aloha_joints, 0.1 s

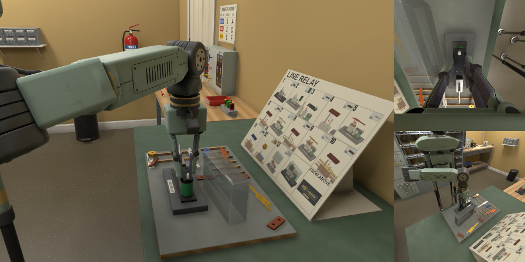R joints 51 109 -78 115 -67 92 139, 641 74 945, 0 1 -100, -96 -29 0, 21. Torso joints 618. Base. Camera 696 -510 1266, -5 93 -37, 100 5 1
[0.896, 1.910, -1.362, 2.000, -1.177, 1.604, 2.426, 0.18, 0.618, 0.000, 0.000, 0.000]

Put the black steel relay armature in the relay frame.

[0.898, 1.906, -1.361, 1.997, -1.172, 1.604, 2.422, 0.26, 0.618, 0.000, 0.000, 0.000]
